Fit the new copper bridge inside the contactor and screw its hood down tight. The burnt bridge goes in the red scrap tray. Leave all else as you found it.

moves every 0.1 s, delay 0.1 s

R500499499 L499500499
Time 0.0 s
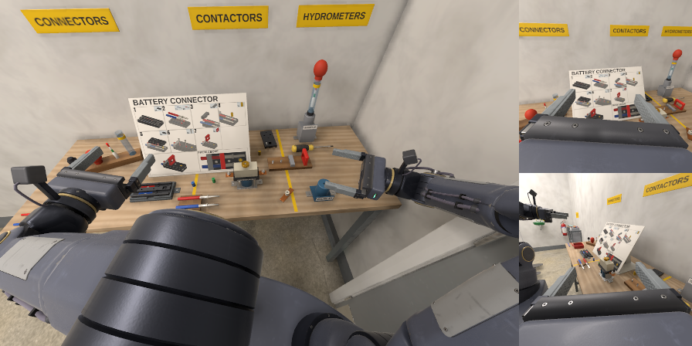C549 R546598335409507540539489591110e579540259 L422575327511509599599509488110e484537252 E517549

E510497
E533490
R499500499 L500499499 E558483
E570480
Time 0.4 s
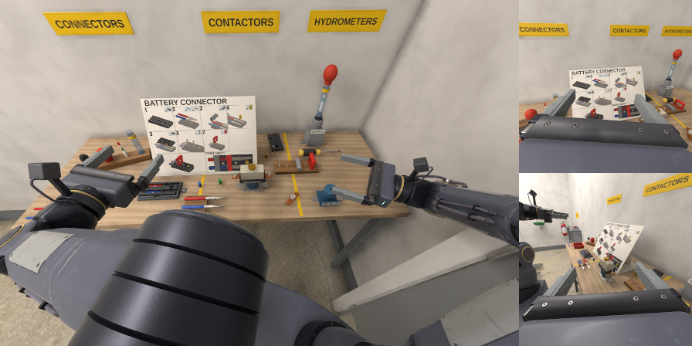C548 R554598331412507546545489588110e581540253 L429576332518509598598509481110e485537253 E521548

E560483
hold
hold
hold
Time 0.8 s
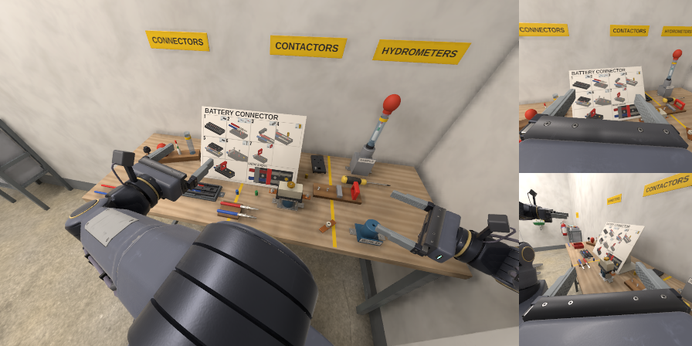C544 R576600314425507566565489575110e584542232 L455577343541509591591510459110e492539253 E534544

hold
hold
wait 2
B500504504
B499517513
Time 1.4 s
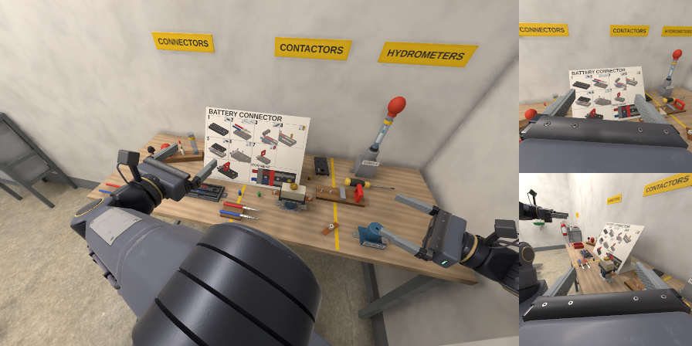C544 R577600313426507566566489575110e585542231 L456577344541509591590510458110e492539254 E535544

B497532526
B496542534
B495544535
B496535528
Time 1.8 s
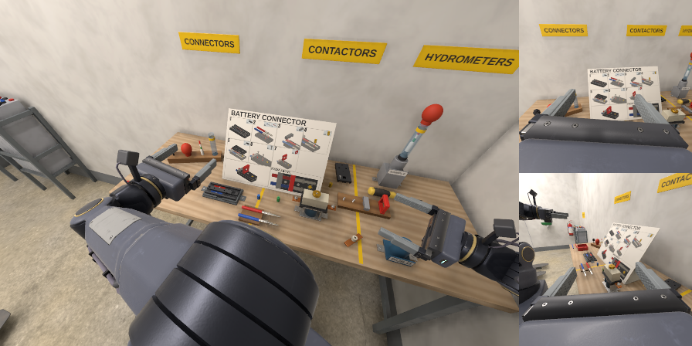C544 R577600313425507566565489575110e587542228 L456577344541509591590509458110e494539252 E535544

B498519515
hold
hold
hold
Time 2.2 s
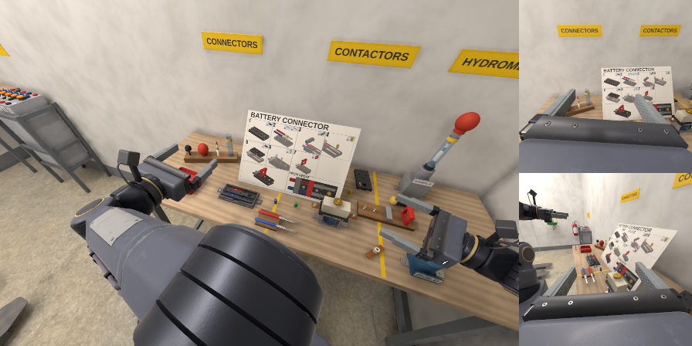C544 R577600313426507566566489575110e585542231 L457577344542509590590510458110e492539253 E535544

hold
hold
hold
hold
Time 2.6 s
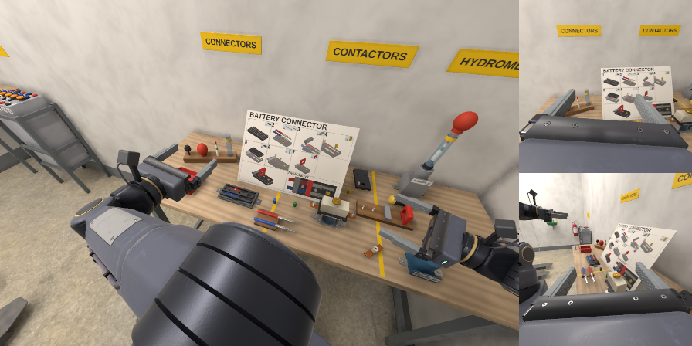C544 R577600313426507566566489575110e585542231 L456577344541509591590509458110e492539253 E535544

E497500
E481502
E458506
E443508
E450507
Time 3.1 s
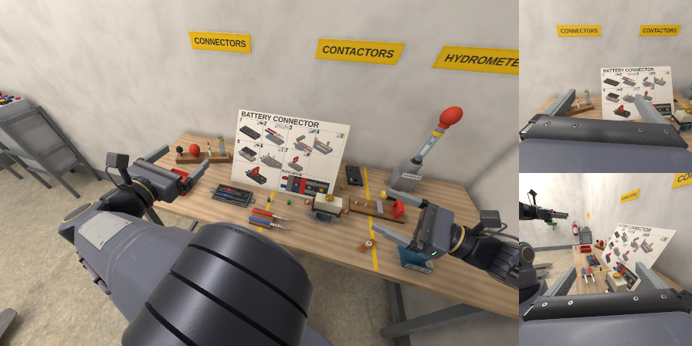C544 R571600319421507561560489579110e584542237 L448577341535509593593509464110e490539253 E531545

hold
hold
hold
hold
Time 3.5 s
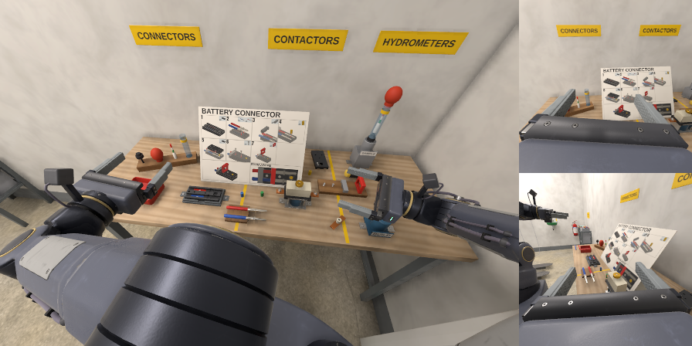C546 R554599330412507547546489588110e581541252 L430577332519509598598510480110e486538252 E521546

hold
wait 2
R497499503494502503460
R494498507487504507460
R490498511480506512460
